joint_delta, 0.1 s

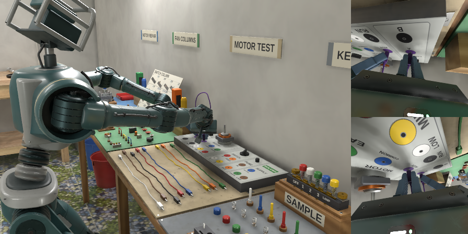R joints 77 -8 -89 31 105 -39 -34, 659 134 62, 35 62 -70, -87 49 0, 11. L joints 89 44 -110 84 61 -29 41, 653 215 62, 67 -24 -70, 35 94 1, 11. Torso joints 360. Base. Camera -62 -1224 572, 38 89 -26, 92 -40 -1

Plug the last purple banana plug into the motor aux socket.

R482471517439511493452489 L481489498479500513496490 B500500500
